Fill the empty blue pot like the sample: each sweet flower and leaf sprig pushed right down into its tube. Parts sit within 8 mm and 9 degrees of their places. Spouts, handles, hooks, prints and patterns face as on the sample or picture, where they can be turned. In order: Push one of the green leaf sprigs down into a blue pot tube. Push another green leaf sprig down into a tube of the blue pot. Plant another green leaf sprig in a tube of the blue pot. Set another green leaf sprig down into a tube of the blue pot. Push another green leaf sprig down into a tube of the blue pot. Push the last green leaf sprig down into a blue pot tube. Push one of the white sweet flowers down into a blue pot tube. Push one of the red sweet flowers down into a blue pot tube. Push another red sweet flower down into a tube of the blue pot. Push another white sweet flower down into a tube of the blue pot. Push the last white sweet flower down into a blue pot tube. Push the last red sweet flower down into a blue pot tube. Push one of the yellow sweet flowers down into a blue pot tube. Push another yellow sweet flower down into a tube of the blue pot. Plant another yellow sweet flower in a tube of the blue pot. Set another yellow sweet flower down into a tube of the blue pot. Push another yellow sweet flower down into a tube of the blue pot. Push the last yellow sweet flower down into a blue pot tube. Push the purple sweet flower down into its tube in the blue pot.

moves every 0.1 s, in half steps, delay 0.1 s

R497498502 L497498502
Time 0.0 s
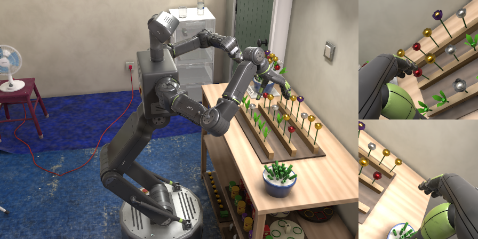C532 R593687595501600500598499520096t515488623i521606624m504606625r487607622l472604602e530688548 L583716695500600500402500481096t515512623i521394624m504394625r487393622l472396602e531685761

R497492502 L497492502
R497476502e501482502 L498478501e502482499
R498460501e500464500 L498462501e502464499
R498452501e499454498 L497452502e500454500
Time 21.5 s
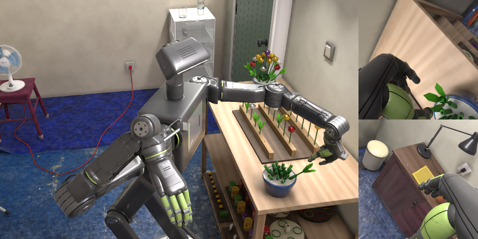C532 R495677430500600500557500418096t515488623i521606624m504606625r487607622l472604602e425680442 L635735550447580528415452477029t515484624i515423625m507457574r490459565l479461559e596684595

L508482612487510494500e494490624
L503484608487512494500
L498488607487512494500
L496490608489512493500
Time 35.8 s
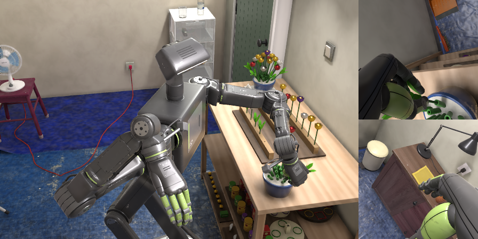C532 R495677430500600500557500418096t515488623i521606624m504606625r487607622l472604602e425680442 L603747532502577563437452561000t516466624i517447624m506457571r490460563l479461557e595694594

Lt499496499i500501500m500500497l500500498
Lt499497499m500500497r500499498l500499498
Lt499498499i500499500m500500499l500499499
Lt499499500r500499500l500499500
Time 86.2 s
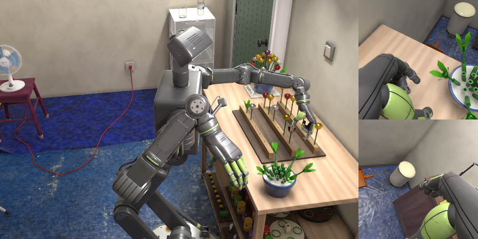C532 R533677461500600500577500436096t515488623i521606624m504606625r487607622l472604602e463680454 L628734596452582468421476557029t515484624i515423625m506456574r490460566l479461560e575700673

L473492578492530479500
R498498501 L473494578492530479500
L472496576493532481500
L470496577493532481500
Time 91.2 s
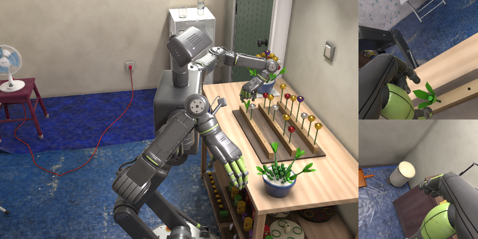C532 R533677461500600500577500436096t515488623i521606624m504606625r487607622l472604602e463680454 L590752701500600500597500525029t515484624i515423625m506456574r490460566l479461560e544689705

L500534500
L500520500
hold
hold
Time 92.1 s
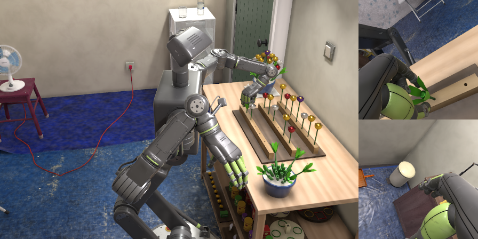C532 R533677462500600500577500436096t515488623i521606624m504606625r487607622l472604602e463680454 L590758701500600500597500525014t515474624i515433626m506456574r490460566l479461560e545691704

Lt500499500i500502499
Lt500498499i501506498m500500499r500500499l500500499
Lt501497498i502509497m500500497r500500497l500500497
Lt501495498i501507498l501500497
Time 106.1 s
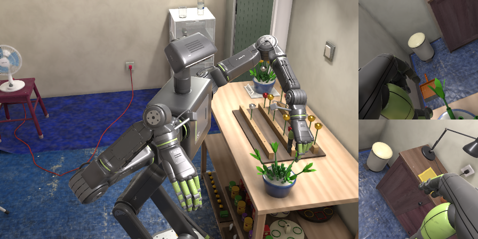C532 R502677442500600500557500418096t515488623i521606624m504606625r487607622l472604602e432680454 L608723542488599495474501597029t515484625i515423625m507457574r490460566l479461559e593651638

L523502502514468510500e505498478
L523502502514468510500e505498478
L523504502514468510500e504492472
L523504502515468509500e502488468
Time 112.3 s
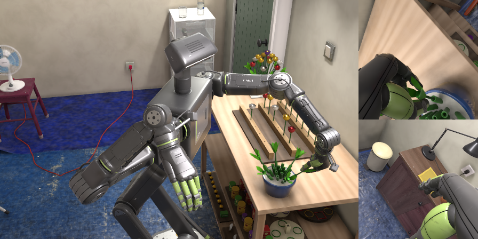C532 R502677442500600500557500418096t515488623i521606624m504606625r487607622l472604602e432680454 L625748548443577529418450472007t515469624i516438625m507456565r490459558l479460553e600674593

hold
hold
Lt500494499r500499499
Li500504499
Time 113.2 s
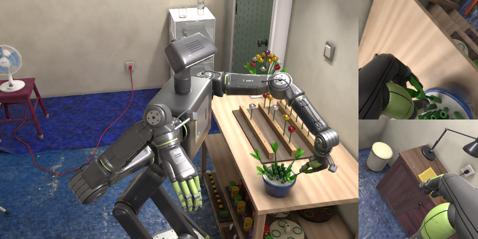C532 R502677442500600500557500418096t515488623i521606624m504606625r487607622l472604602e432680454 L625749548442576529419449472008t516470624i515438625m507455564r490458557l478459552e600674594

L503494501t500512500i500487501m500500503r500501504l500501502
L502492499t500511500i500489501m499501507r500501504l500502505
L502490499i500492500m499501508
L504490500r500500502l500500503
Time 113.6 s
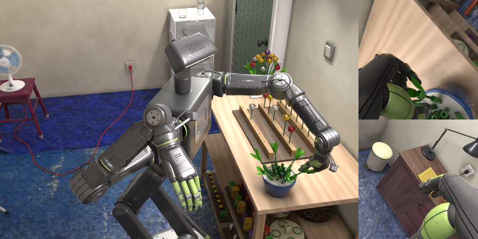C532 R502677442500600500557500418096t515488623i521606624m504606625r487607622l472604602e432680454 L625748548442576529419449472024t516480624i515426625m507456567r490460561l478460554e600674593

L507490500m500500503r500500502l500500503
L509486499m500500502r500500502l501500502
L517474494r500500502
L526460493r500500502l501500501
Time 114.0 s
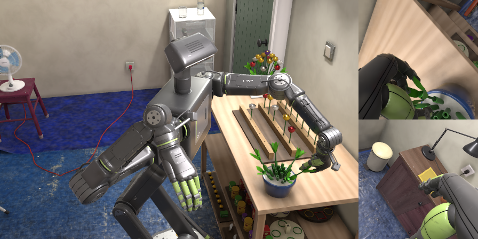C532 R502677442500600500557500418096t515488623i521606624m504606625r487607622l472604602e432680454 L627746547442576529419449472029t515483624i515423625m506456573r490460563l478461558e599674592

L536450516501498497500r500500502
L540450539503494493500
L527466535
hold
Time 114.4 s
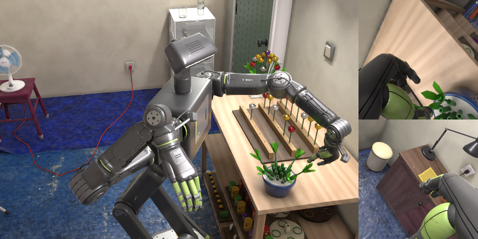C532 R502677442500600500557500418096t515488623i521606624m504606625r487607622l472604602e432680454 L634737550443577529418451470029t515483624i515423625m506456574r490460566l479461559e599671592

L499498503499500498500
hold
hold
hold
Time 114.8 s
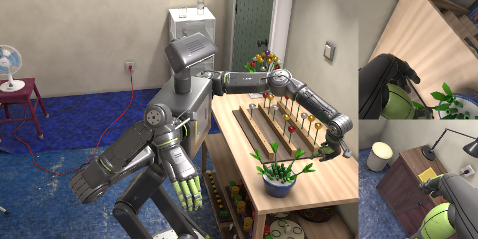C532 R502677442500600500557500418096t515488623i521606624m504606625r487607622l472604602e432680454 L635735551444578528418452469029t515483624i515423625m506456574r490460566l479461559e599670593

Lt499503501i499495501
Lt499512502i499486502
Lt500521500i500478500
Lt500523498i500478497
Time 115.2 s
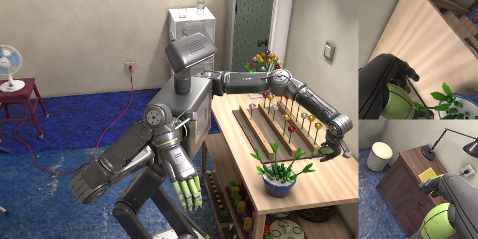C532 R502677442500600500557500418096t515488623i521606624m504606625r487607622l472604602e432680454 L635735551444578528418452469042t515491626i514412627m506456574r490460566l479461559e599670593

Lt501517497i501486497
Lt500509498
hold
hold
L502480518t500490502i500505502
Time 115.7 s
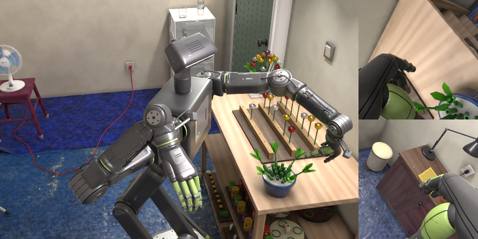C532 R502677442500600500557500418096t515488623i521606624m504606625r487607622l472604602e432680454 L635735551444578528418452469072t515512623i515394624m506456574r490460566l479461559e599670593

L504464537501496494500t500484501i499511502
L509462567503488486500t500485498i500511501
L513470593505480481500t500489493i500512496e504456580
L516478605505476478500t501489486i500510491e500460584
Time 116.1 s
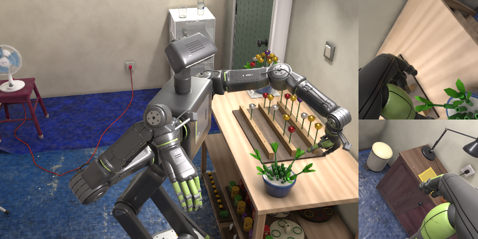C532 R502677442500600500557500418096t515488623i521606624m504606625r487607622l472604602e432680454 L637730559447580527417457465052t515497624i515405626m506456574r490460566l479461559e600665601

L514486607507474477500t501490486i501513483e495468583
L516492605506474475500t500495491i501510486
L515496604504474476500t500497495i500504493
L513500605505472478500t498498498i500501498
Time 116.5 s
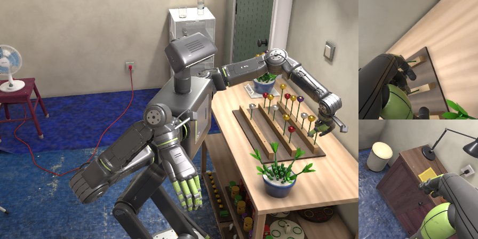C532 R502677443500600500557500418096t515488623i521606624m504606625r487607622l472604602e432680454 L641727585459589520420476445031t516485608i516422608m506456574r490460566l479461559e598657625

L514502607502472477500t500498498
L515504608502472477500e484512580
L515506608501470478500t501500500
L514510607499470479500e479524576
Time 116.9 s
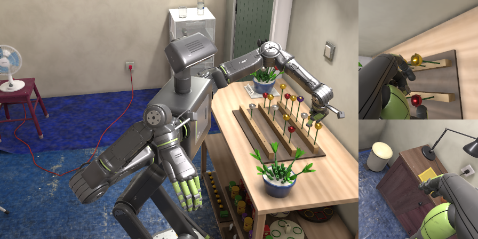C532 R502677442500600500557500418096t515488623i521606624m504606625r487607622l472604602e432680454 L645728607471595514431490428028t516483606i516423608m506456574r490460566l479461559e595659643

L515510604499470479500e477530573
L515514604499470479500
L515516604497470480500
L512520603497470480500e470536561
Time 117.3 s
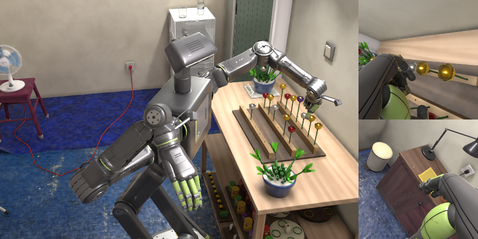C532 R502677443500600500557500418096t515488623i521606624m504606625r487607622l472604602e432680454 L649731627482598508446497416029t516483607i516423608m506456574r490460566l479461559e590664655

L512524603496468482500
L514532599494470483500
L514536588495476484500e477536535
L507538561498484489500
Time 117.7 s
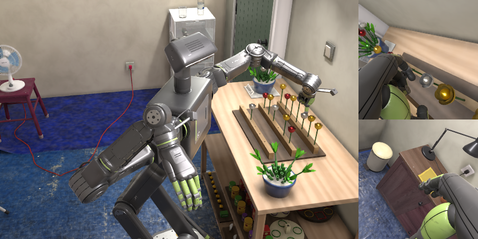C532 R502677443500600500557500418096t515488623i521606624m504606625r487607622l472604602e432680454 L653737649495600501467500406029t516483607i516423608m506456574r490460566l479461559e584671666

L502536534
L501520513
L499506503500500500500
hold
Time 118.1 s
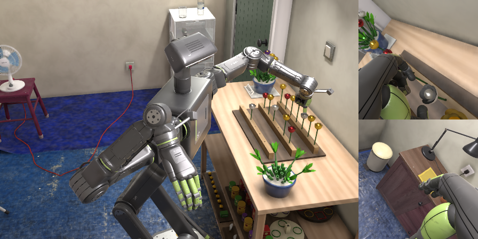C532 R502677443500600500557500418096t515488623i521606624m504606625r487607622l472604602e432680454 L654744658499600500474500404029t516483607i516423608m506456574r490460566l479461559e582676669

hold
hold
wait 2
L501498497
hold
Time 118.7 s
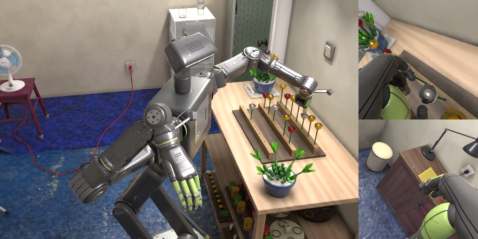C532 R502677443500600500557500418096t515488623i521606624m504606625r487607622l472604602e432680454 L654744658499600500474500404029t516483607i516423608m506456574r490460566l479461559e582676669

hold
hold
L503506505
L508516509
L506524506
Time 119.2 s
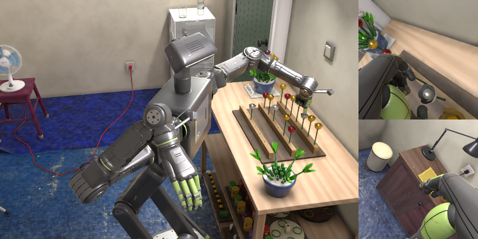C532 R502677443500600500557500418096t515488623i521606624m504606625r487607622l472604602e432680454 L655745659499600500474500404029t516483607i516423608m506456574r490460566l479461559e583677669

L503528501
L500528500
L498524501
L498512501
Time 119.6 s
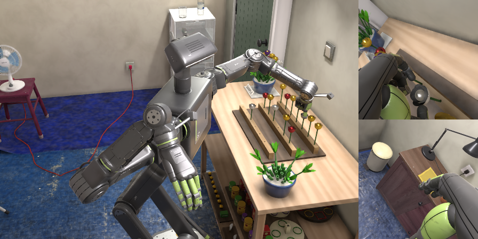C532 R502677443500600500557500418096t515488623i521606624m504606625r487607622l472604602e432680454 L656751659499600500474500404029t516483607i516423608m506456574r490460566l479461559e584678668

hold
hold
Lt501494500i501505500
hold
Li501505500
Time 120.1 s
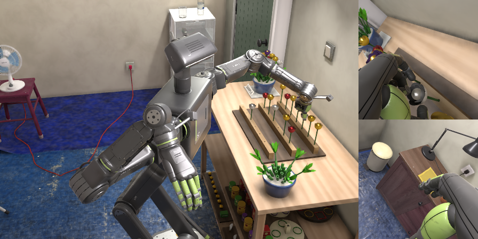C532 R502677443500600500557500418096t515488623i521606624m504606625r487607622l472604602e432680454 L656753659499600500474500404025t516480607i517425608m506456574r490460566l479461559e584679667

Li500505500
Li500505500
hold
Lt499501499i500501499
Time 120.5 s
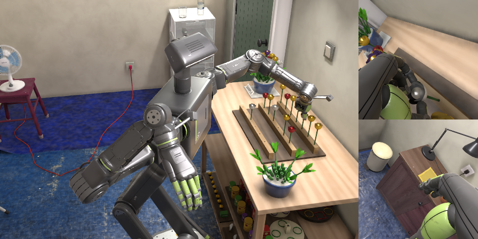C532 R502677443500600500557500418096t515488623i521606624m504606625r487607622l472604602e432680454 L656753659499600500474500404019t517478607i517431608m506456574r490460566l479461559e584679667

Lt499500499i500501499m500500497r500500497l500500498
Lt500499499
Lt501496499i501503499m500500497r500500497l500500497
Lm500500497r500500497
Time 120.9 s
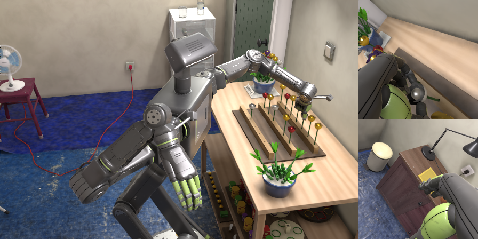C532 R502677443500600500557500418096t515488623i521606624m504606625r487607622l472604602e432680454 L656753659499600500474500404019t516478606i517431607m506456572r490460564l479461558e584679667

Lm500500497l501499498
L500496500i500503500m500500497r500499498l501499498
L500492500i500504500m500500497r500499498l500499498
L499484498
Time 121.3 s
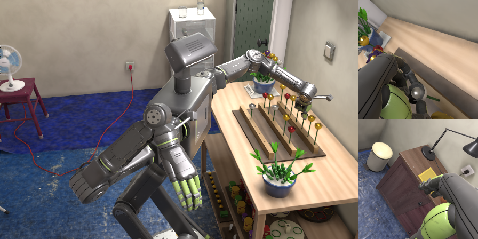C532 R502677443500600500557500418096t515488623i521606624m504606625r487607622l472604602e432680454 L656752659499600500474500404017t517476606i517432607m506456568r490459560l479460555e584679668

L497466499
L497444499
L499420498
L499404498498502501500e490466506
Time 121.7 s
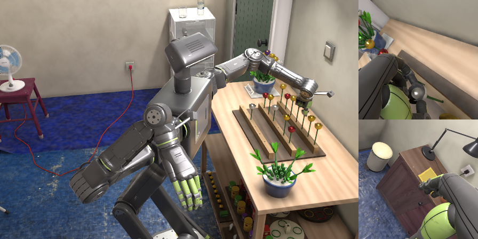C532 R502677443500600500557500418096t515488623i521606624m504606625r487607622l472604602e432680454 L656746659500600500474500404016t517476606i517433608m506456566r490459559l478459554e583677669

L500396500499508506500
L501394494501514509500
L499404472500516512500t500497500i501504499r500499499
L497418445498518513500
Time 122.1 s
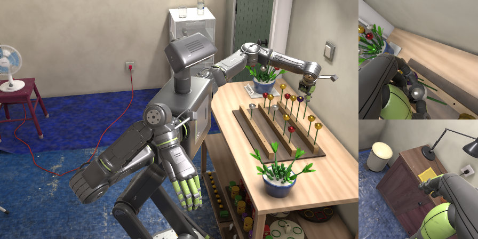C532 R502677443500600500557500418096t515488623i521606624m504606625r487607622l472604602e432680454 L655724658496600500468499405016t517475606i517433608m506456566r490459559l478459554e580670670

L493436424498518513500
L489450410497518511500t500499499i500503499m500500501r499500501e524464459
L487464402497518511500t500500499i500502499m500500502l500500501
L485472399496518512500m500500503r500501502
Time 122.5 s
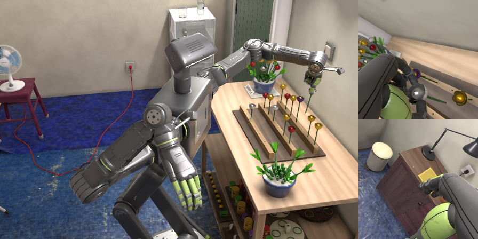C532 R502677443500600500557500418096t515488623i521606624m504606625r487607622l472604602e432680454 L654709643487599500456494411015t517475607i518434608m506456566r490458559l478459554e584663663

L485482399496518512500r500501503l501501502
L485486399496518512500i500501500m500500502l501501502
L482492398494518513500m500500502r500500502
L482496398494518513500l500500501e520476441
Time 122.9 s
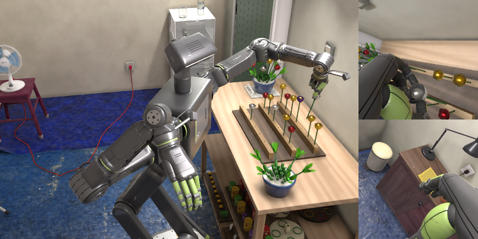C532 R502677443500600500557500418096t515488623i521606624m504606625r487607622l472604602e432680454 L650704621478598500445487418015t517476606i518434607m506456569r490459562l479460556e590659653

L481502401494518513500r500500501e515470437
L480504399493518511500m500500501e517482436
L479510400493518511500r500500501e519498439
L478514403493518511500l501500501e519504439
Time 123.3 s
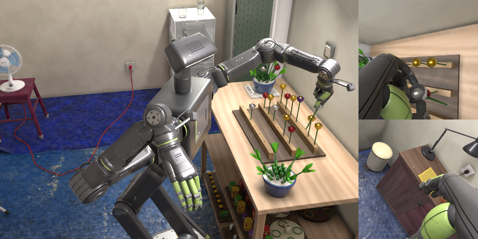C532 R502677442500600500557500418096t515488623i521606624m504606625r487607622l472604602e432680454 L645705595468595499434477428015t517475606i517434608m506456571r490459563l478460557e595655635

L474522405493518511500m500500501e516508438
L473530406491516512500r500500501e514514439
L470538413490516511500e514520447
L465548421490516511500t500501500e512524455
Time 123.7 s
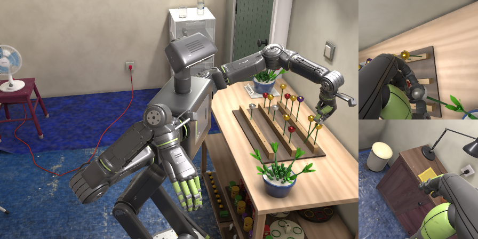C532 R502677442500600500557500418096t515488623i521606624m504606625r487607622l472604602e432680454 L640710576460592500429469437015t517475606i517434608m506457572r490459564l479460558e598657625

L462562441492514510500
L460570461494510506500
L466560483t500498500i500502499
L476542499498502501500t500497500m500500499r500500498l500500499
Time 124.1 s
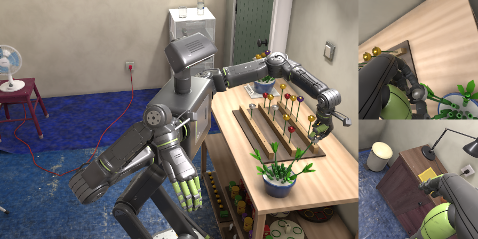C532 R502677442500600500557500418096t515488623i521606624m504606625r487607622l472604602e432680454 L631725561454589500425460447016t517477606i517434608m506457572r490459564l479460558e601665618

L486522504m500500497r500500497l500500498
L495506503
Lt500499499
hold
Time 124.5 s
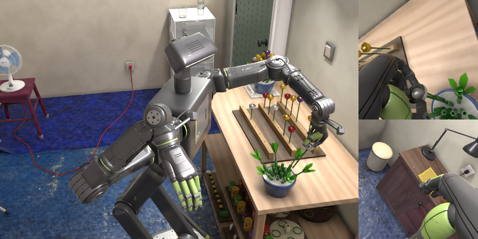C532 R502677443500600500557500418096t515488623i521606624m504606625r487607622l472604602e432680454 L628729561453588499425460448015t517475607i517434608m506456570r490459562l479460556e601666619

Lt500500499m500500501r500500501
Lm500500502l500500501
Li500501500r500500502
L499498506m500500502l500500502
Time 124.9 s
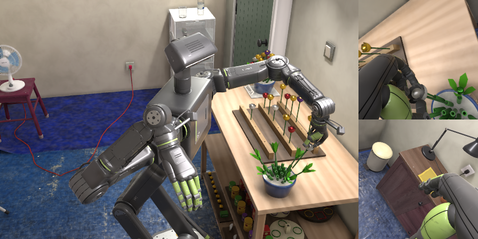C532 R502677442500600500557500418096t515488623i521606624m504606625r487607622l472604602e432680454 L628729561453588499425460448015t517475606i517434607m506457571r490460563l479460557e601666619

hold
Lr500500501
Lm500500501
L499498503
L500500504
L499502506503502498500
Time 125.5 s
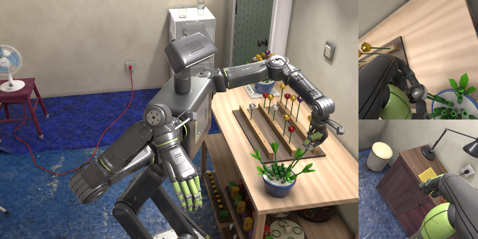C532 R502677442500600500557500418096t515488623i521606624m504606625r487607622l472604602e432680454 L628729561453588499425460448015t517475606i517434608m506457572r490460564l478460558e601666619

L499504506505502497500
L498506504r500500501
L495508503
L492508503
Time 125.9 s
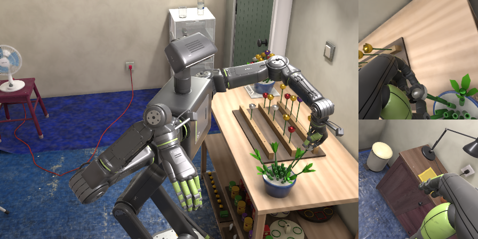C532 R502677442500600500557500418096t515488623i521606624m504606625r487607622l472604602e432680454 L628731562454589502424462448015t517475606i517434608m506457573r490460565l478460558e601666619

L492506503
hold
L499500503
hold
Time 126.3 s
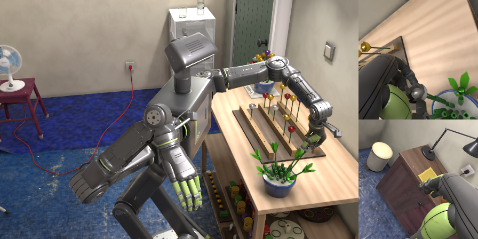C532 R502677442500600500557500418096t515488623i521606624m504606625r487607622l472604602e432680454 L628732562455589502424462448015t517475606i517434608m506457573r490460565l478460558e602667619

hold
L495504503t500498500i501502499r500500499
L492510503i501503499m500500498r500500498l501500499
L489516502i500503499r500500497l501500498
L488520503m500500497l500500498e500502500
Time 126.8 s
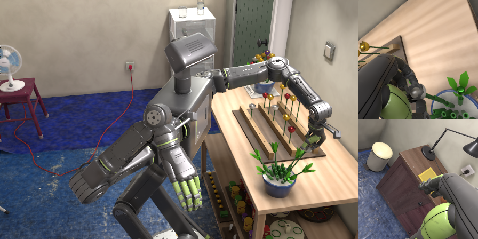C532 R502677442500600500557500418096t515488623i521606624m504606625r487607622l472604602e432680454 L627733562454589502424462448013t517474606i518435607m506457572r490460564l479460558e602668619

L485524502t500498500i500503500r500499498l500500498
L484526501m500500499
L485526502r500499499
L485524502
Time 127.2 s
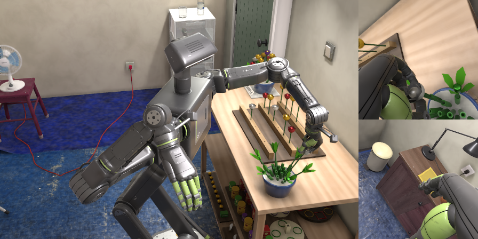C532 R502677442500600500557500418096t515488623i521606624m504606625r487607622l472604602e432680454 L624739562455589502424462448012t518473606i518436608m506456569r490459561l479460555e602669619

L489516502
hold
hold
hold
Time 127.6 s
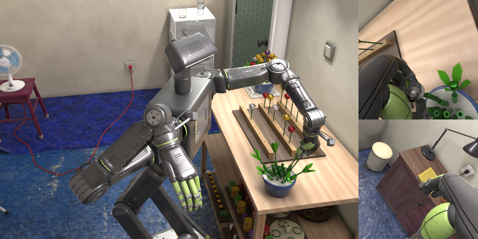C532 R502677442500600500557500418096t515488623i521606624m504606625r487607622l472604602e432680454 L623741562455589502424462448012t518473607i518436608m506456568r490459561l479460555e602670619

Li500501500
L499500503t500500499i500501500
L499498503t500502500i500498500
L500496504t499505500i499496499
Lt499510501i499488499m500500502r500500501l500500501
L504490502t498511501i499488500m500500504r500500502l500500502
L511474503t499505500i499493500m500500503r500501503
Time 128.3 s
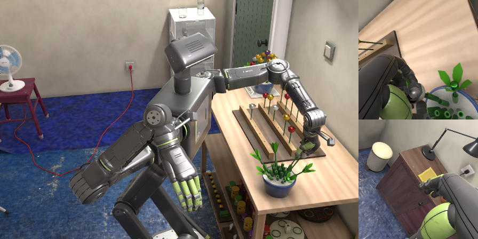C532 R502677442500600500557500418096t515488623i521606624m504606625r487607622l472604602e432680454 L623741562454589502424462448020t517478607i517430607m506457569r490459561l479460555e602670619

L519458507501500497500m500500503r500501503l500500502
L524450532503492493500m500500502l500500502
L526452561507484489500r500500502
L520466582509478485500m500500501e488472552
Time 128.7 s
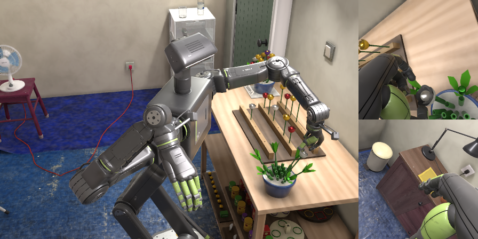C532 R502677442500600500557500418096t515488623i521606624m504606625r487607622l472604602e432680454 L627734564456590502424464445029t516484607i516423608m506457573r491460565l478461558e601667621

L511482590508474483500e486478558
L506494593510474482500e484488562
L504500594510474482500l501500501e484496562
L502504591507472481500e481498564
